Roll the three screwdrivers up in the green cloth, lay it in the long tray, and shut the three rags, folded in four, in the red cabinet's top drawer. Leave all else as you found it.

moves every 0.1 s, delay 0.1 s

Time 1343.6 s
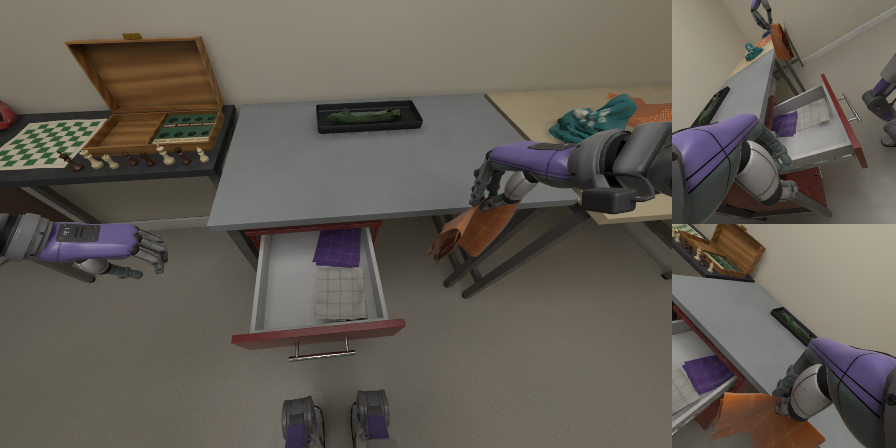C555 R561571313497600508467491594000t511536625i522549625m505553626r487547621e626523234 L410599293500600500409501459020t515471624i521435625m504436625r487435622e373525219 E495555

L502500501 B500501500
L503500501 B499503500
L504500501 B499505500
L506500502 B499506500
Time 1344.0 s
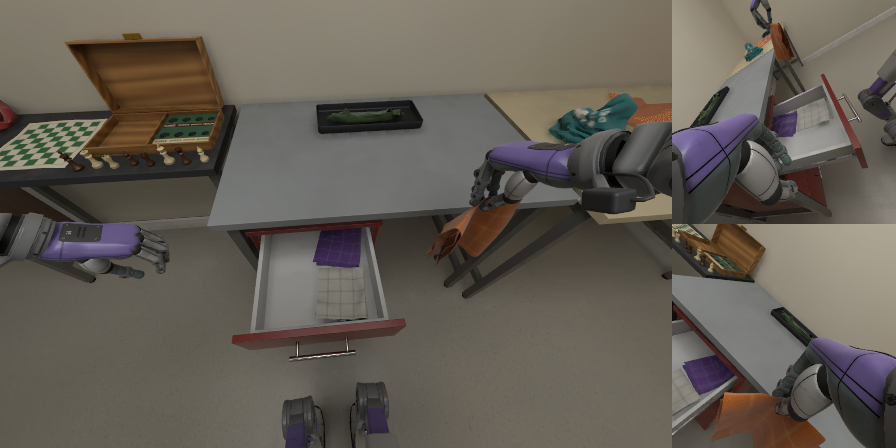C555 R561571313497600508467491594000t511536625i522549625m505553626r487547621e626523234 L410599294500600500409500459020t515471624i521435625m504436625r487435622e373526219 E495555

L507500502 B498507500
L508500503 B498508500
L509499503 B498509500
L510500503 B498510500
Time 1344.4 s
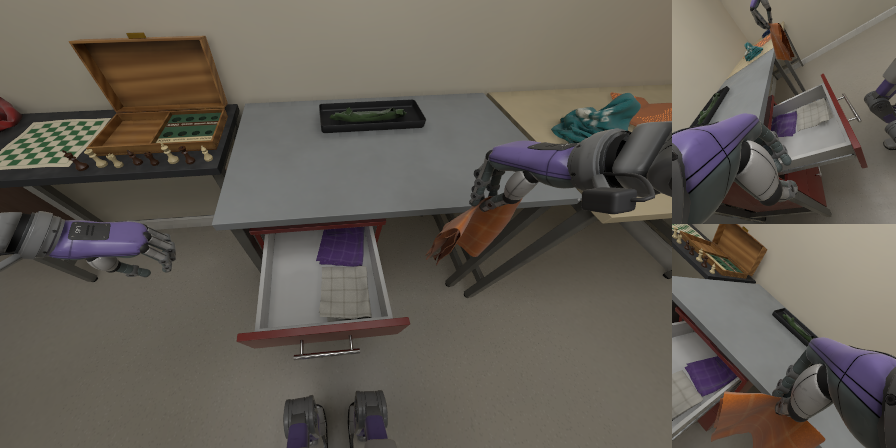C555 R561571313497600508467491594000t511536625i522549625m505553626r487547621e626523234 L413599294500600500409500459020t515471624i521435625m504436625r487435622e373527220 E495555

L510500504 B498511500
L512500503 B497512500
L513500504 B497513500
L514500504 B497514499
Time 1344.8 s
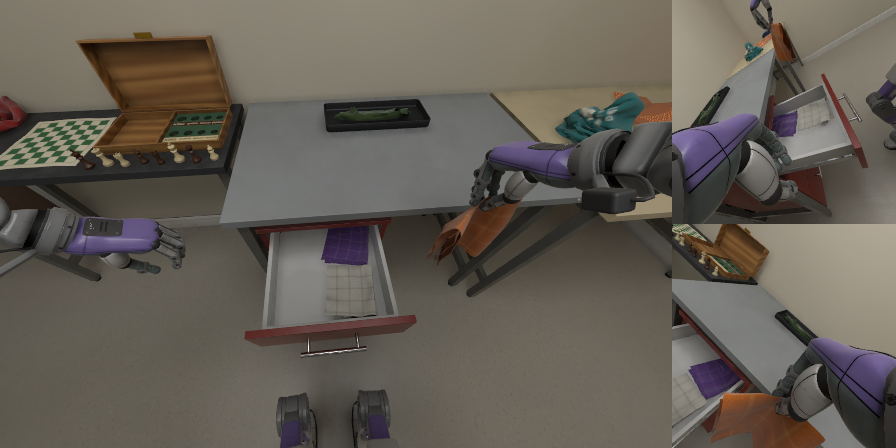C555 R561571313497600508467491594000t511536625i522549625m505553626r487547621e626523234 L418599296500600500409500459020t515471624i521435625m504436625r487435622e373529222 E495555

L514500504 B497515499
L514500505500499500500 B496515500
L515500505 B496515500
L516500504500500500500 B496516500
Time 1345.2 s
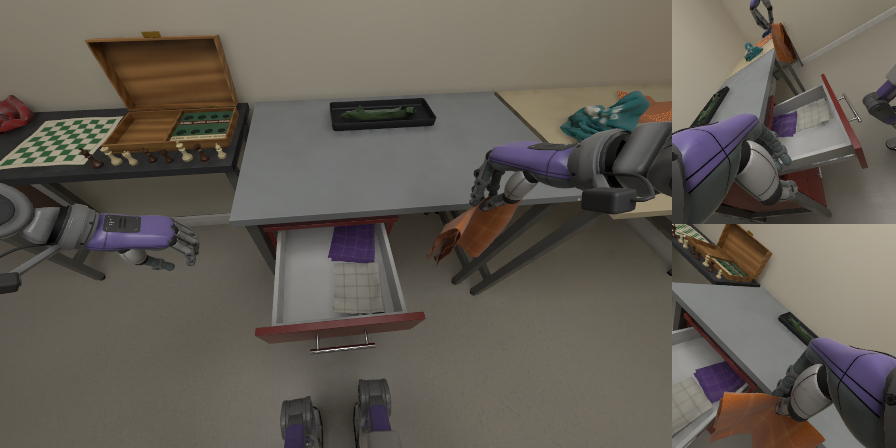C555 R561571313497600508467491594000t511536625i522549625m505553626r487547621e626523234 L424599298500600500409500458020t515471624i521435625m504436625r487435622e374531225 E495555

L516500505 B497517500
L515500505 B497517500
L516500505e502505512 B496517500
L518500505 B496517500
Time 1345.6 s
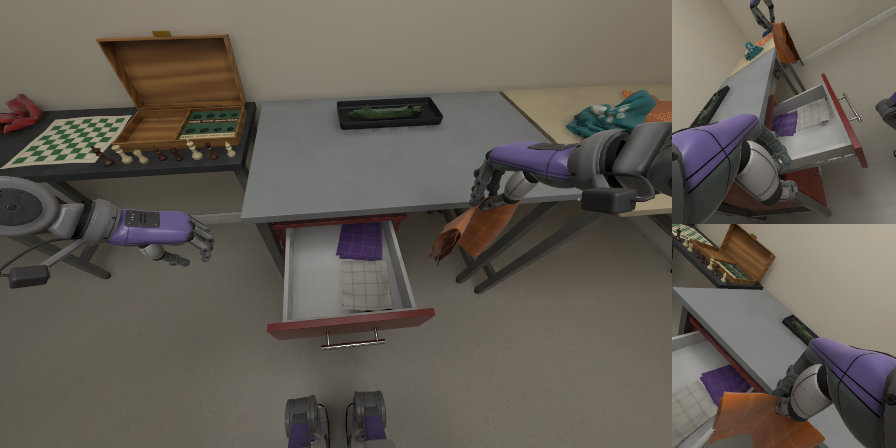C555 R561571313497600508467491594000t511536625i522549625m505553626r487547621e626523234 L430599300500600500409500458020t515471624i521435625m504436625r487435622e374535229 E495555

L516499505 B496517500
L516500505 B496517500
L516500505 B496517499
L516500505 B497516499
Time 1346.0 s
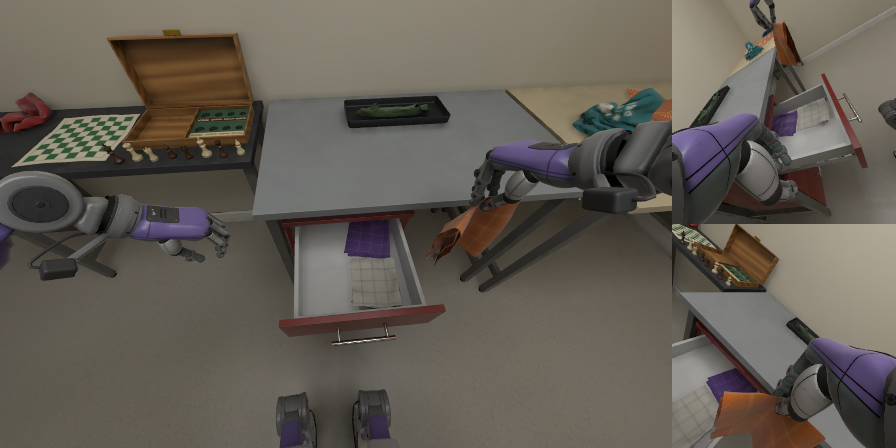C555 R561571313497600508467491594000t511536625i522549625m505553626r487547621e626523234 L438599302500600500409500458020t515471624i521435625m504436625r487435622e375537234 E495555

L516500505 B497515500
L515500505 B497515500
L514500504 B496515500
L512500504 B497514500
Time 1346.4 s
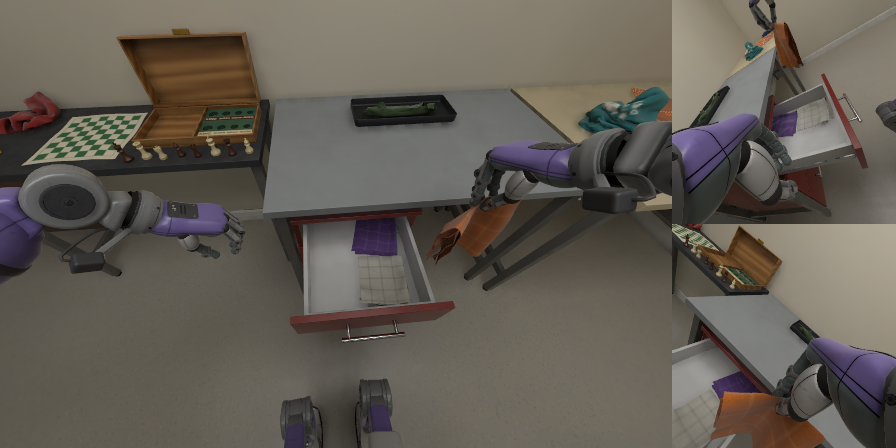C555 R561571312497600508467491594000t511536625i522549625m505553626r487547621e626523234 L444599304500600500409500458020t515471624i521435625m504436625r487435622e377541238 E495555

L513500504 B497513500
L512500504 B497512500
L511500503 B497511500
L510500503 B498510500
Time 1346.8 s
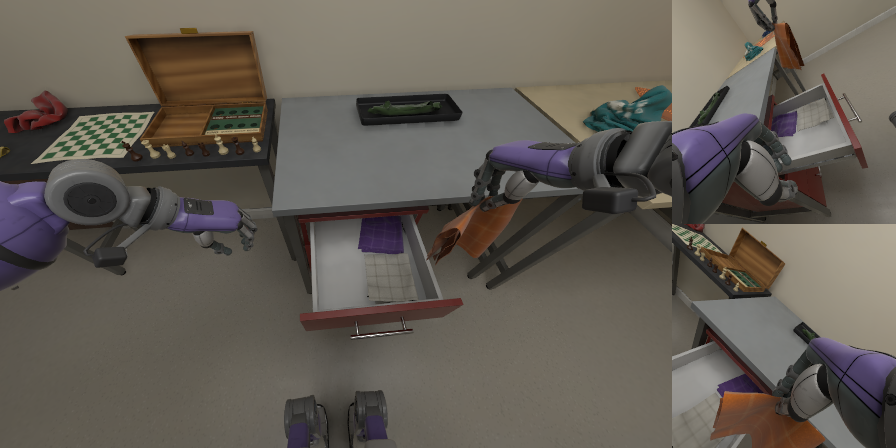C555 R561571312497600508467491594000t511536625i522549625m505553626r487547621e626523234 L450599306500600500409500458020t515471624i521435625m504436625r487435622e378544242 E495555

L509500503 B498509500
L508500503 B498508500
L507500502 B499507500
L506500501 B499506500
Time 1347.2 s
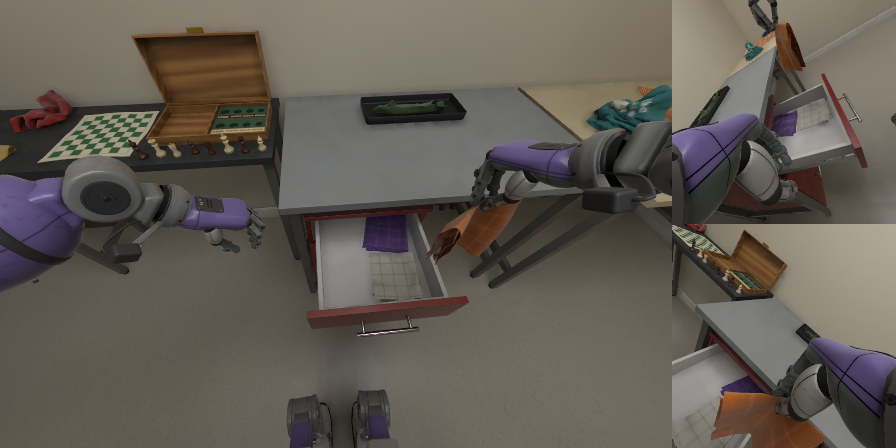C555 R561571312497600508467491594000t511536625i522549625m505553626r487547621e626523234 L453599307500600500409500458020t515471624i521435625m504436625r487435622e380545246 E495555

L504500502 B499505500
L503500501 B499503500
L502500500 B500502500
hold
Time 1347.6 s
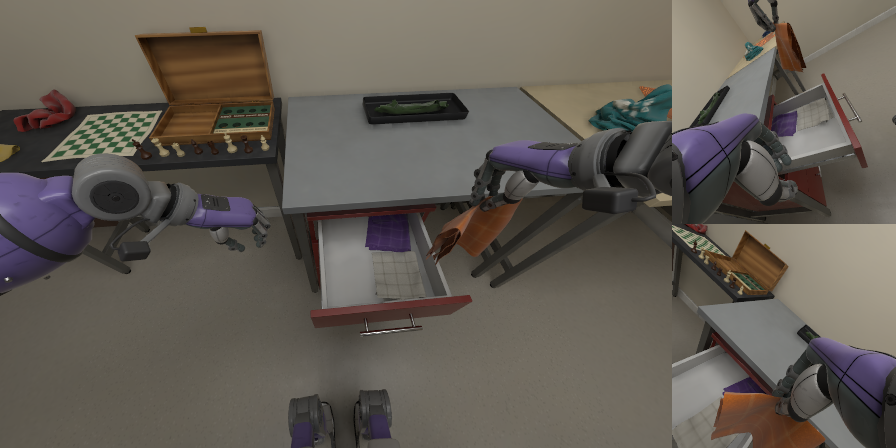C555 R561571313497600508467491594000t511536625i522549625m505553626r487547621e626523234 L455599308500600500409500458020t515471624i521435625m504436625r487435622e381546247 E495555

hold
hold
hold
hold
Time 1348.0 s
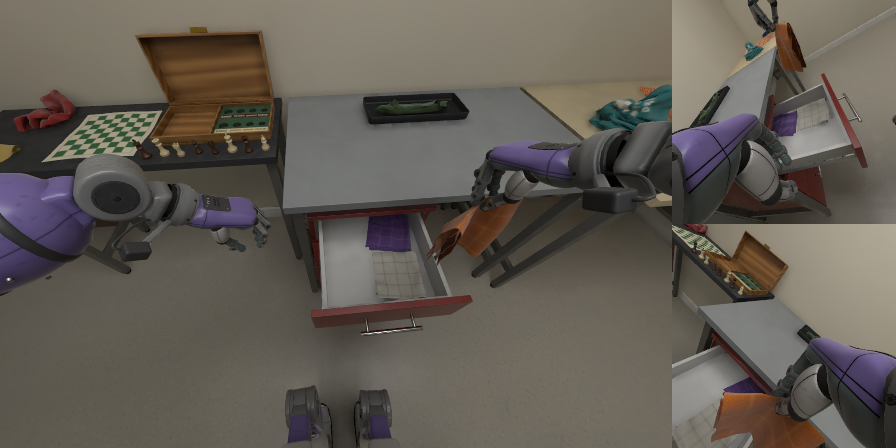C555 R561571312497600508467491594000t511536625i522549625m505553626r487547621e626523234 L456599307500600500409500458020t515471624i521435625m504436625r487435622e381546247 E495555

hold
R499500500
R492502501498502500500
R484504503496505499500
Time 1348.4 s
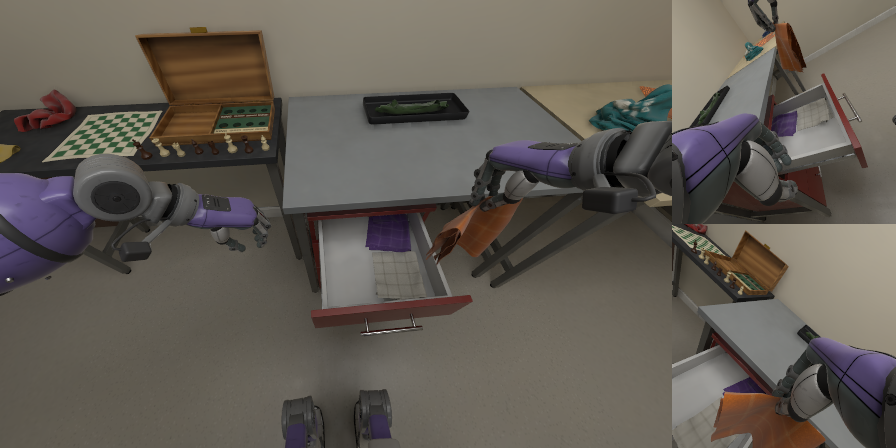C555 R561571313497600508467491594000t511536625i522549625m505553626r487547621e626523234 L456599307500600500409500458020t515471624i521435625m504436625r487435622e381546247 E495555

R476507504493507498500
R471509504492508498500
R470510503492508498500
R470511503492508498500
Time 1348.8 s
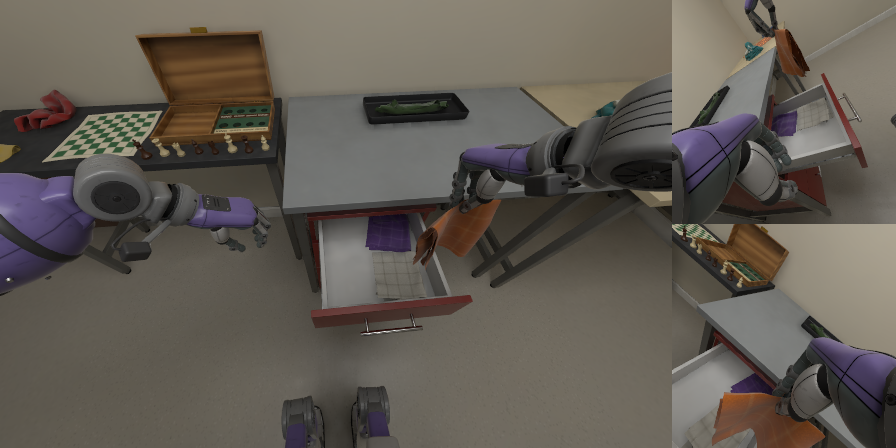C555 R552574313499600499475501597000t511536625i522549625m505553626r487547621e623529251 L456599307500600500409500458020t515471624i521435625m504436625r487435622e381546247 E495555

R471513502492509498500
R471514501491509498500
R471514499491507498500e473514539
R471514498491504498500e471511535
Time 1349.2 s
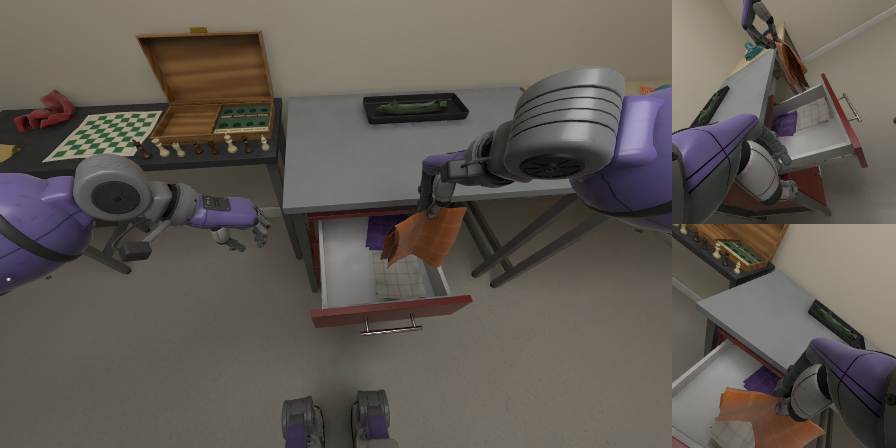C555 R539579314501599487488513598000t510536625i522549625m505553626r487547621e613538271 L456599307500600500409500458020t515471624i521435625m504436625r487435622e381546247 E495555

R469515497491502499500e471511531
R468516495491501499500
R469518494491500499500
R469519493490500499500
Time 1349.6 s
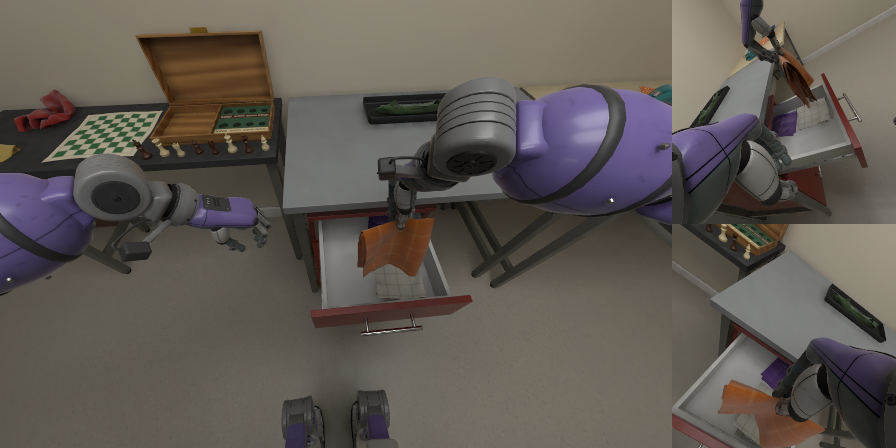C555 R527586312502596474493526596000t510536625i522548625m505553626r487548622e601543284 L456599308500600500409500458020t515471624i521435625m504436625r487435622e381546247 E495555

R472520493490500500500
R477521494490500500500
R485522497491500499500
R491523499492500499500
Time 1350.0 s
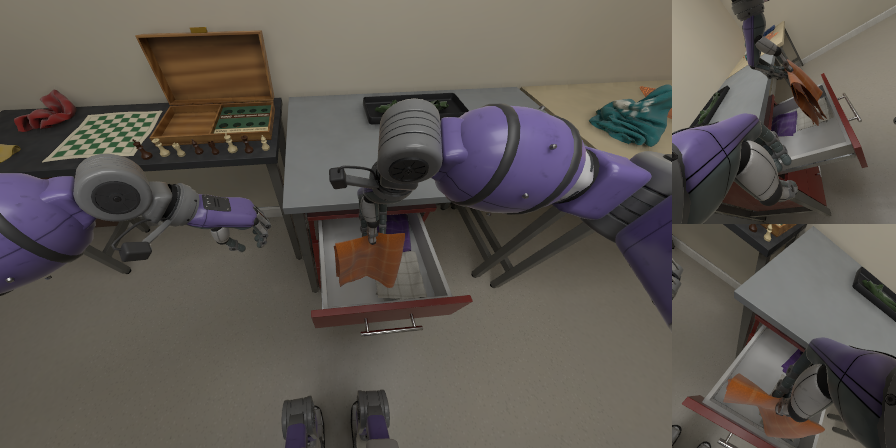C555 R515594309503591460493541591000t510536625i522548625m505553626r487548622e589549292 L456599308500600500409500458020t515471624i521435625m504436625r487435622e381546247 E495555

R496525500493500500500
R499527500495500500500
R501530500496500500500e498509497
R501531501496500500500
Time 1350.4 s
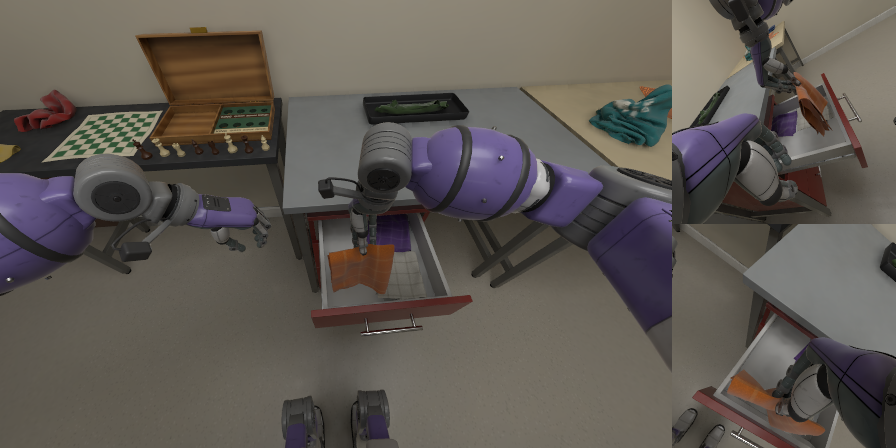C555 R512605308504587450493550586000t510536625i522548625m505553626r487548622e586554292 L456599308500600500409500458020t515471624i521435625m504436625r487435622e381546247 E495555

R500533501496500500500
R500534501496500500500
R500528500497500500500
R500521500498500500500
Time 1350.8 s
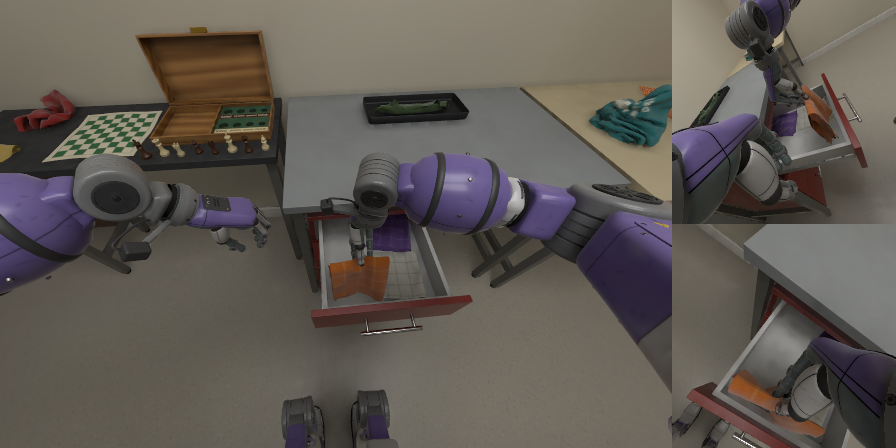C555 R512618308504583445493556583000t510536625i522548625m505553626r487548622e584559290 L456599307500600500409500458020t515471624i521435625m504436625r487435622e381546247 E495555

R500511500
hold
hold
hold
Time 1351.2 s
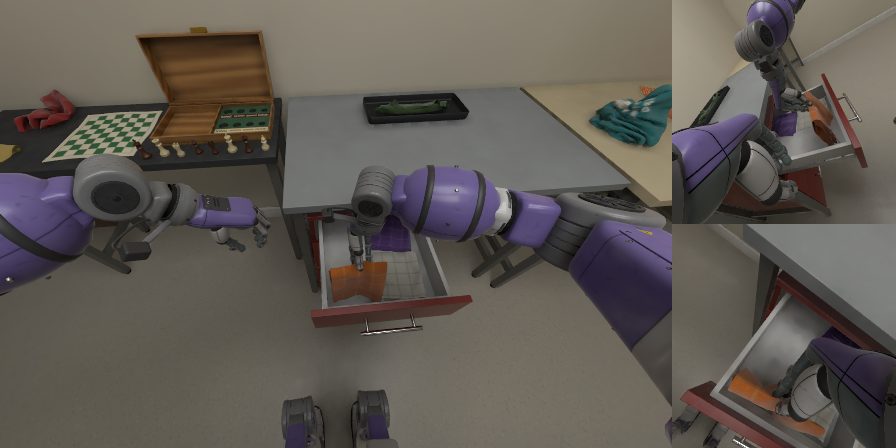C555 R512624308504582443493557582000t510536625i522548625m505553626r487548622e583562289 L456599308500600500409500458020t515471624i521435625m504436625r487435622e381546247 E495555

hold
hold
hold
hold
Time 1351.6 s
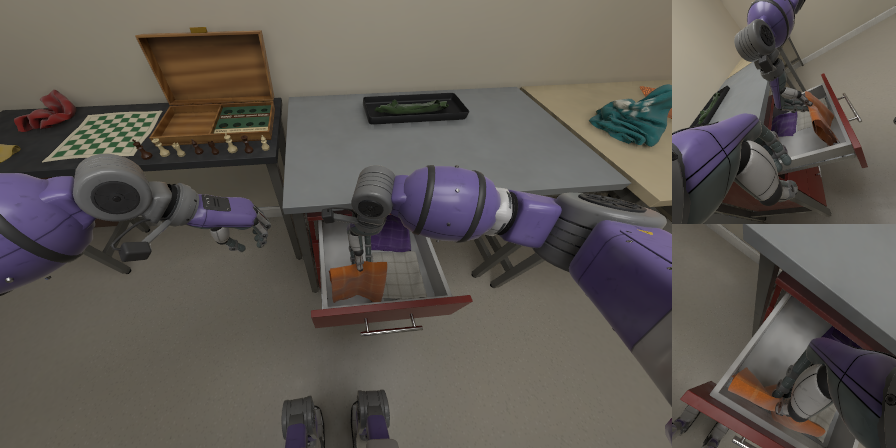C555 R512624308504582443493557582000t510536625i522548625m505553626r487548622e583562289 L456599308500600500409500458020t515471624i521435625m504436625r487435622e381546247 E495555

hold
hold
hold
hold
hold
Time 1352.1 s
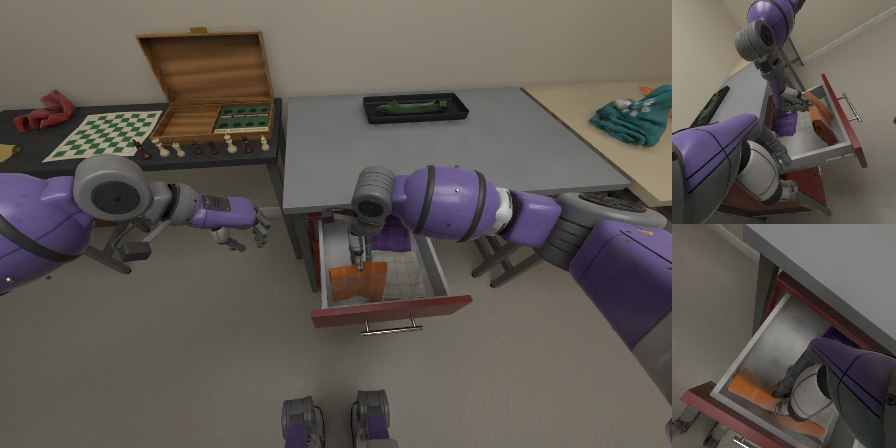C555 R512624308504582443493557582000t510536625i522548625m505553626r487548622e583562289 L456599308500600500409500458020t515471624i521435625m504436625r487435622e381546247 E495555

hold
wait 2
R500504501
R500509501
R500513501
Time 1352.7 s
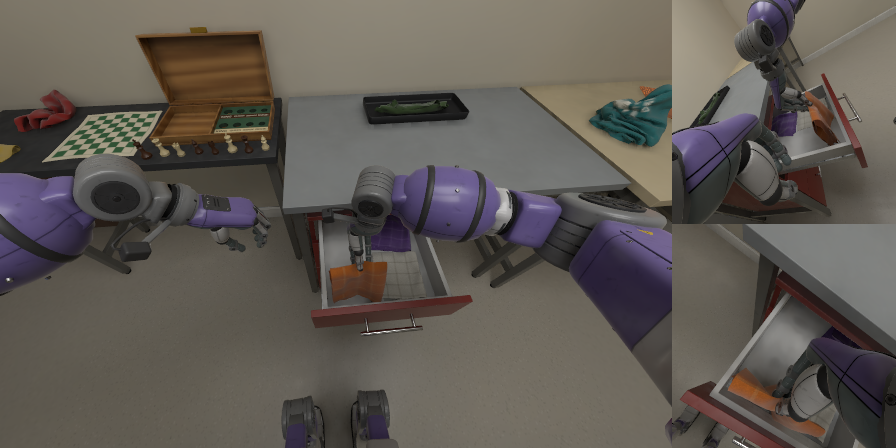C555 R512624309504582443493557582000t510536625i522548625m505553626r487548622e583562289 L456599308500600500409500458020t515471624i521435625m504436625r487435622e381546247 E495555

R500514503
R501515504
R501514504
R500512506
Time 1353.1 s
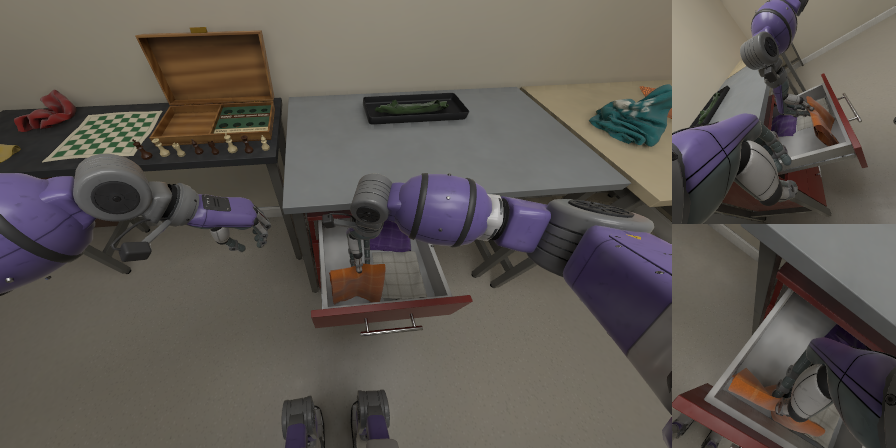C555 R513630310504582443493557582000t510536625i522548625m505553626r487548622e582564288 L456599308500600500409500458020t515471624i521435625m504436625r487435622e381546247 E495555

R499510508
R499509511
R499508513
R499508514e491499505
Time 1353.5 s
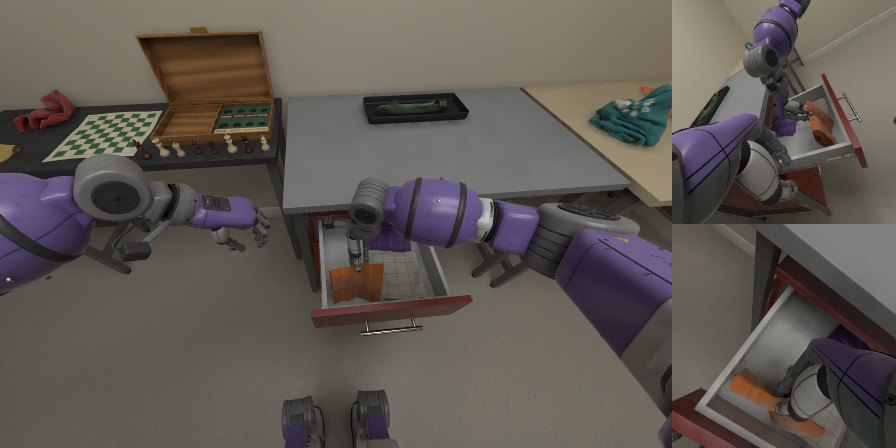C555 R512635313504582443493557582000t510536625i522548625m505553626r487548622e580566289 L456599308500600500409500458020t515471624i521435625m504436625r487435622e381546247 E495555

R498508514
R498508514501500500500
R499509513502500500500
R499509511504500500500
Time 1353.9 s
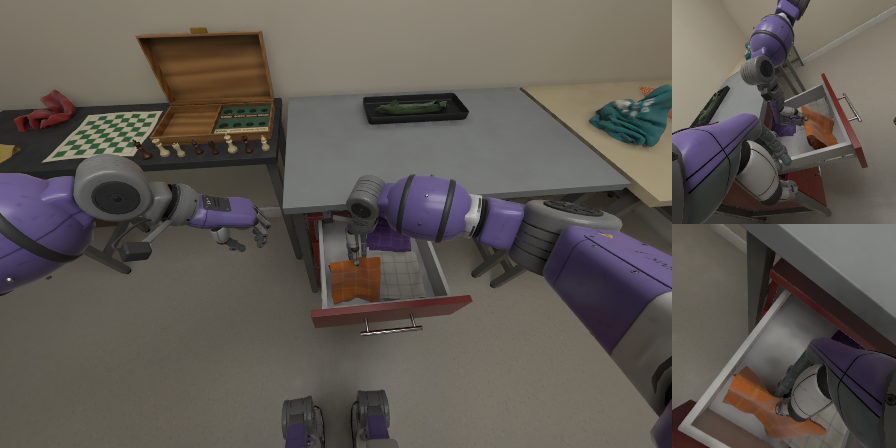C555 R512639319504582443493557582000t510536625i522548625m505553626r487548622e576566290 L456599308500600500409500458020t515471624i521435625m504436625r487435622e381547247 E495555

R500509510506500500500
R500509510507500500500
R499510510507500501500
R498510510507500501500
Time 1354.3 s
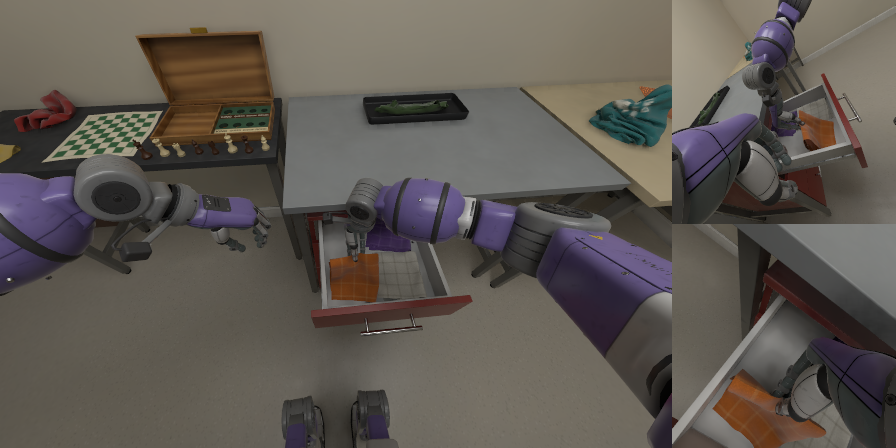C555 R512643324505586449493551586000t510536625i522548625m505553626r487548622e574568290 L456599308500600500409500458020t515471624i521435625m504436625r487435622e381547247 E495555

R499510509507500501500
R499511509507500501500
R500511510507500500500
R499511509507500500500
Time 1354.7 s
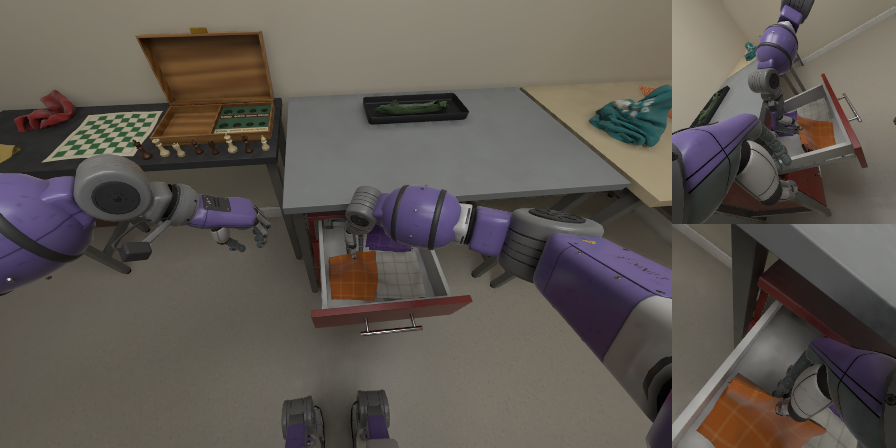C555 R511647328503591458492542590000t510536625i522548625m505553626r487548622e574570289 L456599308500600500409500458020t515471624i521435625m504436625r487435622e381547247 E495555

R499511509507501501500
R499511508508500501500
R500511509508500501500
R500512508507500501500
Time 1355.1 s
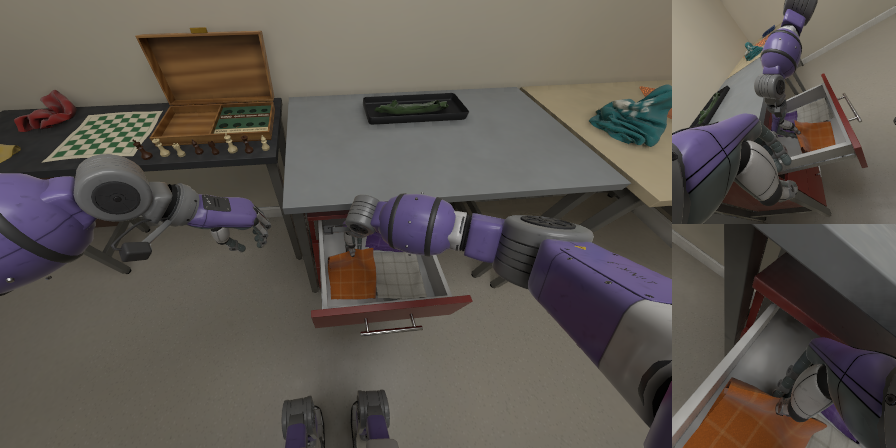C555 R511652333503595468492532594000t510536625i522548625m505553626r487548622e572572288 L456599308500600500409500458020t515471624i521435625m504436625r487435622e381546247 E495555

R499511508507500500500
R499509506506500500500e497503499
R499507504505500501500e499502500
R501504503
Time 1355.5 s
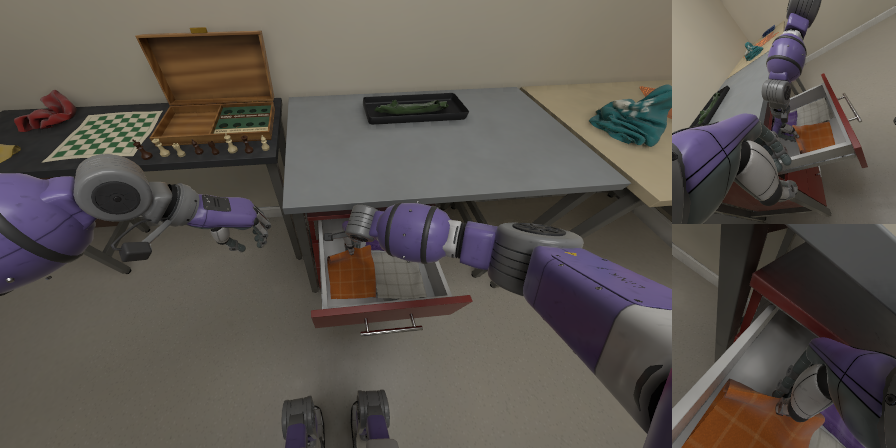C555 R510657336502597477492523597000t510536625i522548625m505553626r487548622e571574287 L456599308500600500409500458020t515471624i521435625m504436625r487435622e381547247 E495555

R501501501
hold
hold
hold
R500503501502500500500
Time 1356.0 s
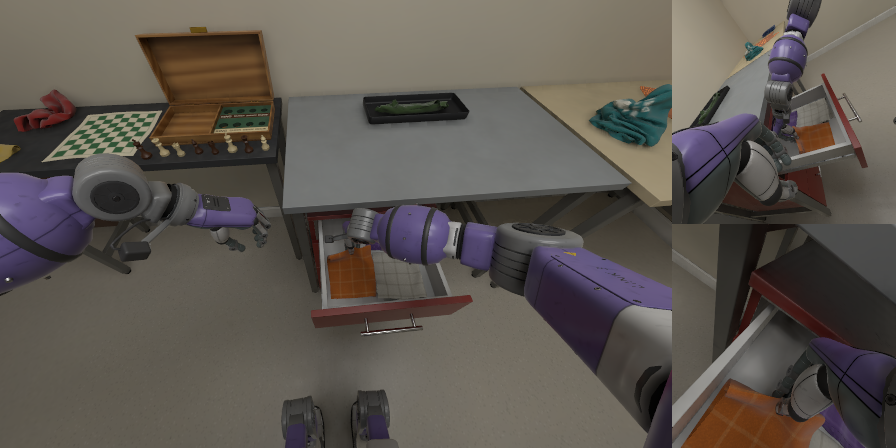C555 R510657337501598479492521597000t510536625i522548625m505553626r487548622e571574287 L456599307500600500409500458020t515471624i521435625m504436625r487435622e381546247 E495555

R499505503504500500500
R499507504505500500500
R499509505506500500500
R499510505507500501500
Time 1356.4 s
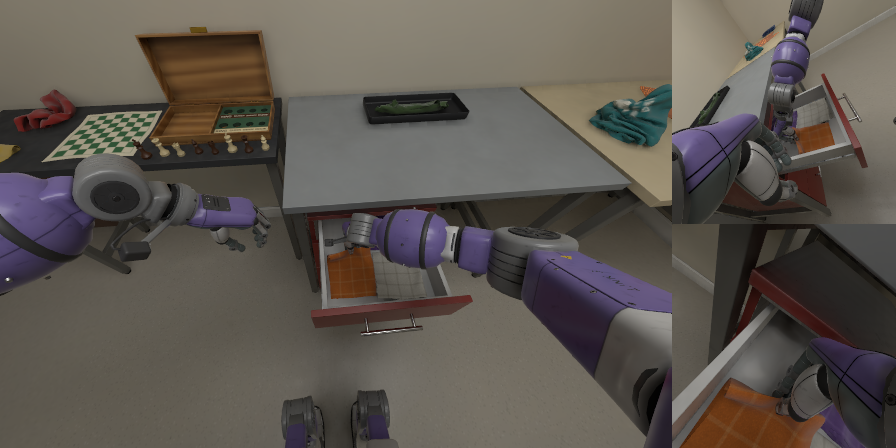C555 R510660338501599485492515599000t510536625i522548625m505554626r487548622e570575286 L456599307500600500409500458020t515471624i521435625m504436625r487435622e381546247 E495555

R499510505507500501500
R499509505507500501500
R499509505507500500500
R499508503506500500500
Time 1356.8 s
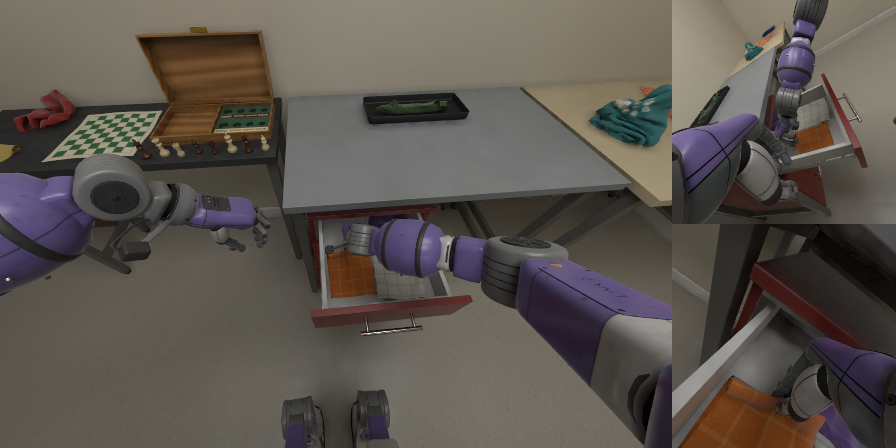C555 R510664341500600495492505600000t510537625i522548625m505554627r487548622e569579284 L456599307500600500409500458020t515471624i521435625m504436625r487435622e381546247 E495555

R499506502505500501500
hold
R500502500
hold
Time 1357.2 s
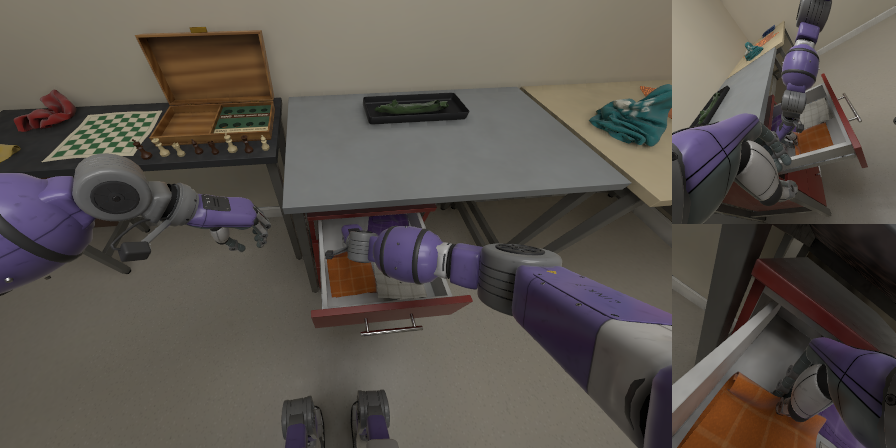C555 R509666342500600500492500600000t510537624i522548625m505554627r487548622e568581282 L456599307500600500409500458020t515471624i521435625m504436625r487435622e381546247 E495555

hold
R500500500
hold
Rt507523491i498490496m499493496r500504500
Rt506506497i499505500m499503498r500511501
Rt505494500i500514500m499510499r500514500
Rt505492500i500515500m500510499r501509500
Rt503490501i500510498r501507500
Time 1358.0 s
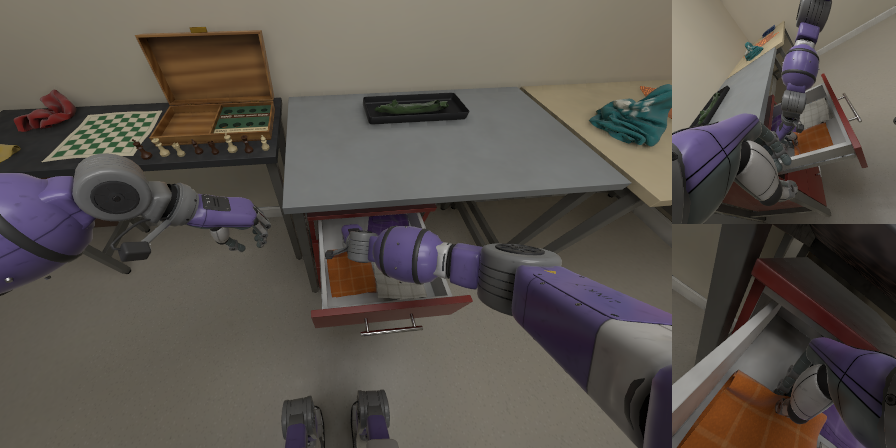C555 R509666342500600500492500600004t513537624i521554627m504558625r487558622e568581282 L456599307500600500409500458020t515471624i521435625m504436625r487435622e381546247 E495555

Rt501496500i500506499m500502500
Rt500499500i500502500r500503500
Rt499501500
hold
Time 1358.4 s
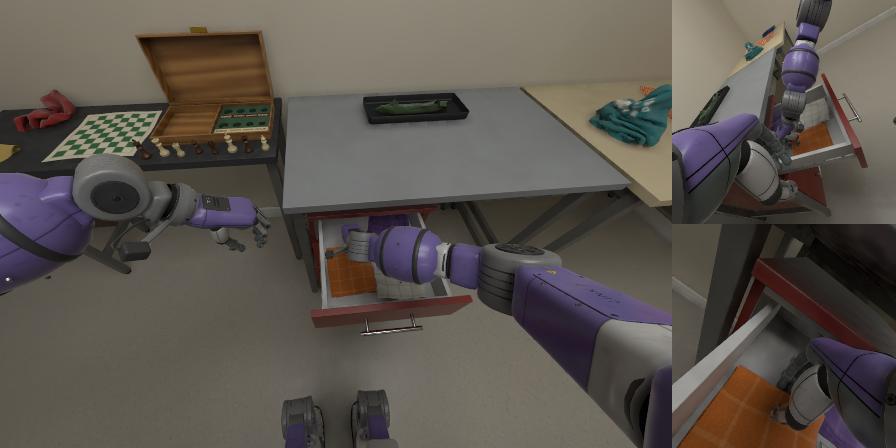C555 R509666342500600500492500600021t515529624i521565625m504565625r488565622e568581282 L456599307500600500409500458020t515471624i521435625m504436625r487435622e381546247 E495555

Ri500499500
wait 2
R500496500
R500491500501500500500
R500486500502500500500
R501484499503500500500
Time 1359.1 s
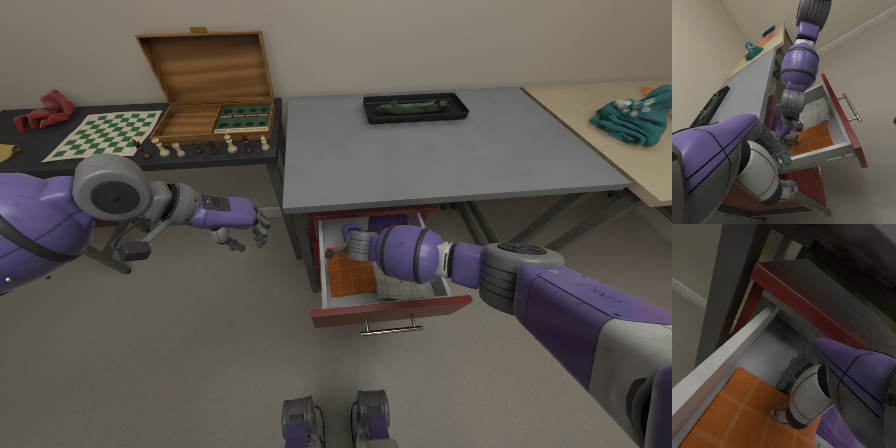C555 R509664342500600501492499600020t515529624i521564625m504565625r488565622e569580282 L456599307500600500409500458020t515471624i521435625m504436625r487435622e381546247 E495555

R501482499503500500500e510494501
R500481497504500500500e511494501
R503480491506500500500e515496497
R506479484508500501500
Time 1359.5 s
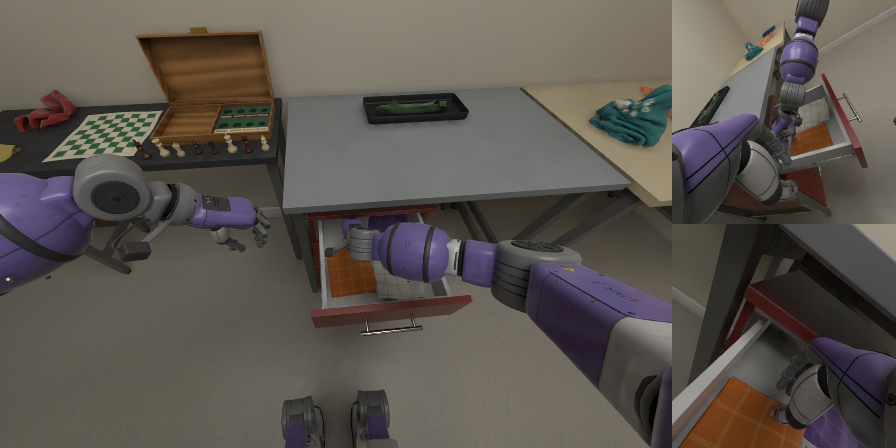C555 R510657342500600506492494600020t515529624i521564625m504564625r488565622e573578282 L456599308500600500409500458020t515471624i521435625m504436625r487435622e381546247 E495555

R510478476508500501500
R512478470509500501500
R513478468509500501500
R515478467509500501500e526496482
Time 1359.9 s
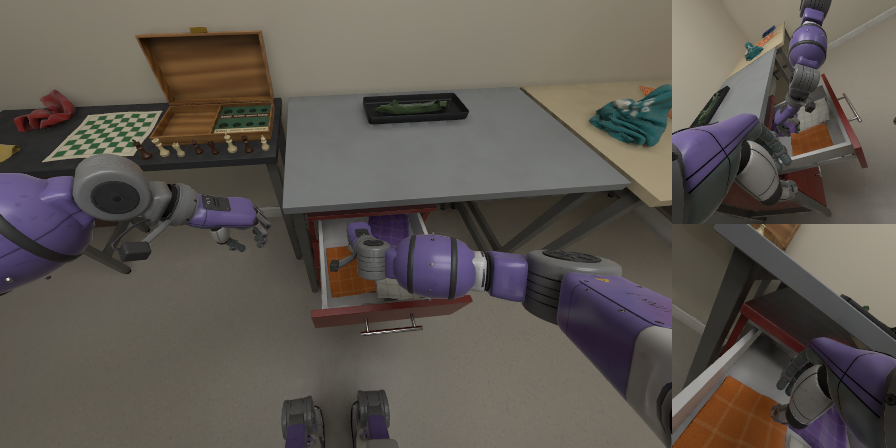C555 R513647333498598518492482598020t515529624i521564625m504564625r488565622e583578276 L456599307500600500409500458020t515471624i521435625m504436625r487435622e381546247 E495555

R516479471509500500500
R516480473508500500500
R516481475508500501500
R518482475509500501500
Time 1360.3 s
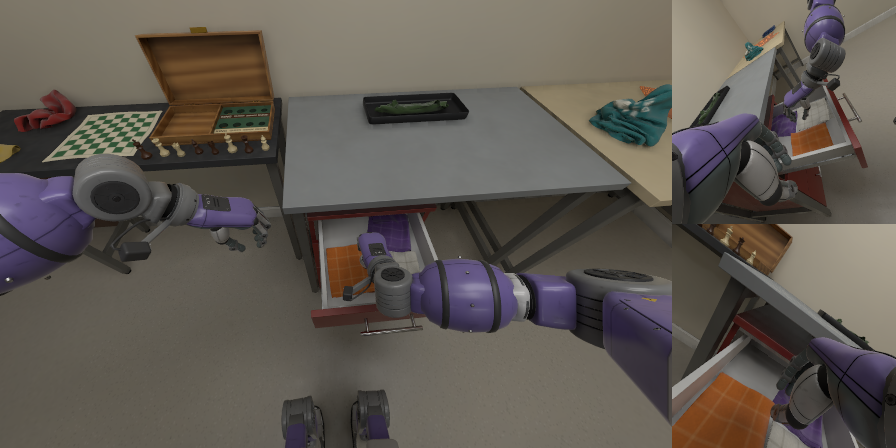C555 R519638321498595530492469595020t515529624i521564625m504564625r488565622e594576268 L456599307500600500409500458020t515471624i521435625m504436625r487435622e381546247 E495555

R520482475509500500500
R521481476509500500500e521489482
R522482477508500501500e521486483
R523483477508500501500e521485481
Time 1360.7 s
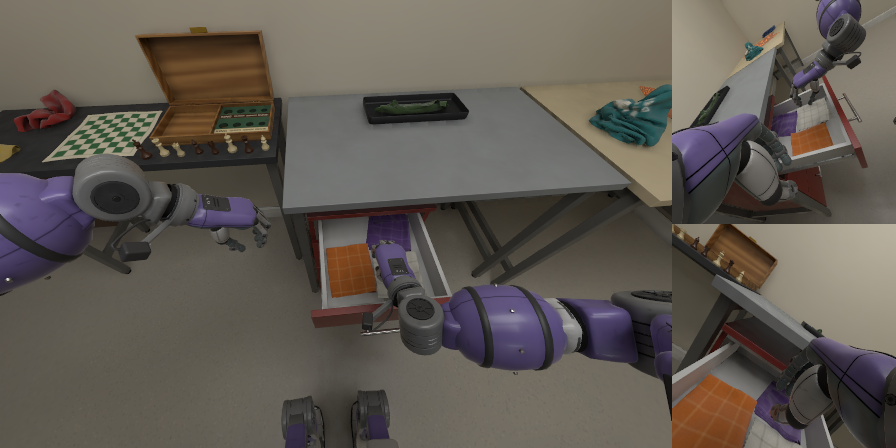C555 R527629311497590543492457590020t515529624i521564625m504564625r488565622e603573260 L456599307500600500409500458020t515471624i521435625m504436625r487435622e381546247 E495555

R524483477509500501500e520484480
R525484479509500500500
R521488483507500500500
R516491488505500500500
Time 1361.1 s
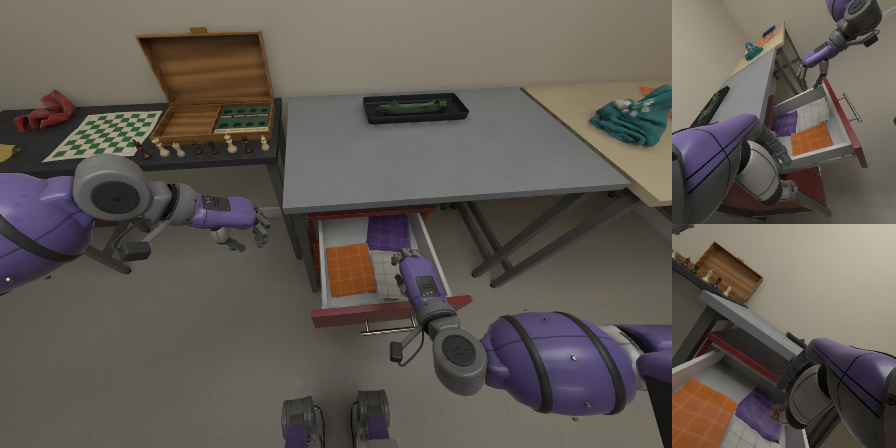C555 R537621302495584553493446584020t515529624i521564625m504564625r488565622e611566252 L456599308500600500409500458020t515471624i521435625m504436625r487435622e381546247 E495555

R508496494
R503499498
hold
hold
